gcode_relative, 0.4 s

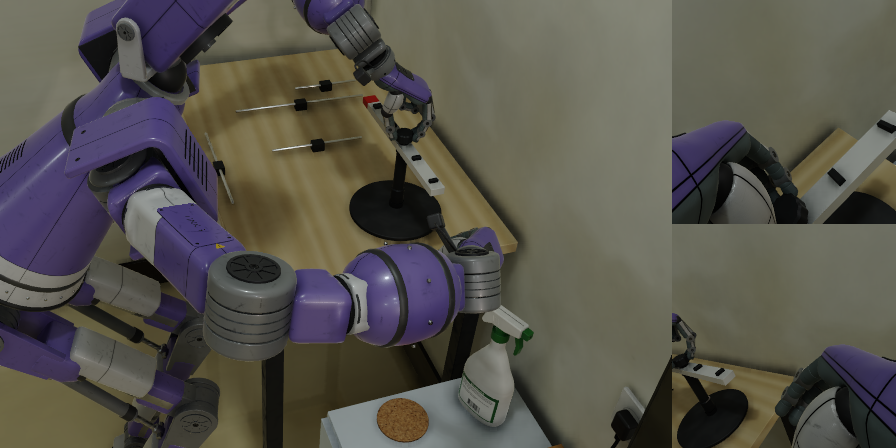R 531 -206 193, -34 66 -67, 89 46 0, 39, tips 15 20 125, 21 74 126, 4 74 125, -12 75 122. L 534 120 184, 0 1 -100, -100 -3 0, 23, tips 16 -27 124, 23 -65 125, 5 -65 125, -10 -41 59. Base. Camera 227 -1075 997, 12 75 -65, 99 -12 5

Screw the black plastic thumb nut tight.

T1 G91 G1 X0.0 Y0.0 Z0.0 A0.0 B0.0 C0.0 S39.5
T2 G91 G1 X-0.7 Y-0.1 Z-0.4 A-0.3 B0.1 C-40.4 S8.8
T2 M100 (ring) 0.0 -1.4 -2.7
